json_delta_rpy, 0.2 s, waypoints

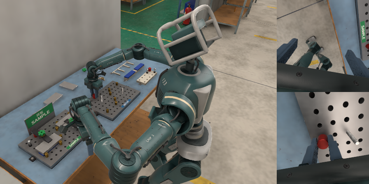R 589 -121 50, 0 0 -100, -98 21 1, 23. L 373 349 195, 0 0 -100, 72 -70 0, 110. Base. Camera -1 888 941, 23 -77 -60, -95 -31 5

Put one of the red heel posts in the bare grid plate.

{"right": {"position": {"x": 0.0, "y": 0.0, "z": -4.9}, "grip": 0.00}, "left": {"position": {"x": -0.1, "y": 0.0, "z": -0.3}, "rotation": {"roll": -0.1, "pitch": 0.1, "yaw": -0.1}}, "base": {"forward": -0.1, "left": -0.1, "turn_left": 0.0}}
